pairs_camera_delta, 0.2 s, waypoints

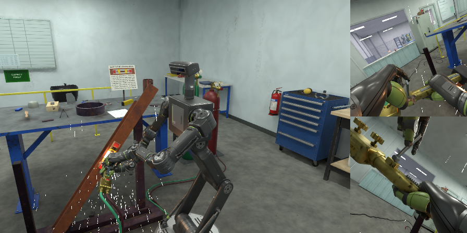R -496 408 1500, -70 67 -23, -52 -71 -48, 0, tips 76 59 99, 20 34 82, 6 28 75, -8 25 73, -19 25 74. L -402 307 1420, -45 78 44, 89 36 27, 26, tips 15 -19 125, 15 -75 126, 6 -43 74, -10 -40 66, -22 -39 59. Base. Camera 1606, 1 -96 -29

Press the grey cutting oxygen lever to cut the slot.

R: position x=+1 y=-3 z=-1 rotation rx=-1.3 ry=+0.6 rz=-1.7 thumb thumb_x=-8 thumb_y=+20 thumb_z=-10 index index_x=+0 index_y=-2 index_z=-3 middle middle_x=+0 middle_y=+1 middle_z=-4 ring ring_x=+0 ring_y=+0 ring_z=-2 little little_x=+2 little_y=+0 little_z=-5 | L: position x=+0 y=+0 z=+0 grip=+1 thumb thumb_x=+0 thumb_y=-1 thumb_z=+0 index index_x=+0 index_y=+0 index_z=+0 middle middle_x=+0 middle_y=+0 middle_z=+0 ring ring_x=+0 ring_y=+0 ring_z=+0 little little_x=+0 little_y=+0 little_z=+0
